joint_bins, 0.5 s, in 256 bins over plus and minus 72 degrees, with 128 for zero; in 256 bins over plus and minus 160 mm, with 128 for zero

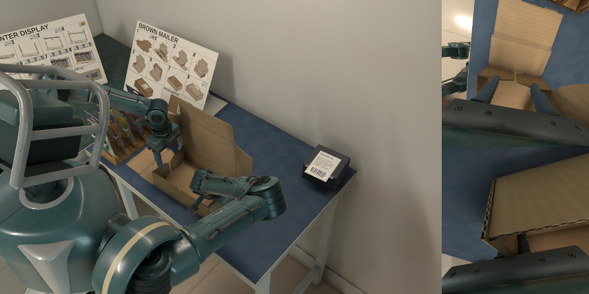R joints 82 14 -122 91 45 -58 103, 502 -48 23, 49 -2 -87, 1 100 -1, 9. L joints 87 38 -112 90 88 -66 -37, 490 194 81, 1 -1 -100, 100 0 1, 66. Torso joints 453. Base. Camera -162 -605 1158, 53 45 -72, 62 -79 -4

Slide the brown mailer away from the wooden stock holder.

128 130 128 129 127 129 128 15 132 129 130 131 130 123 128 153 128 128 128 128
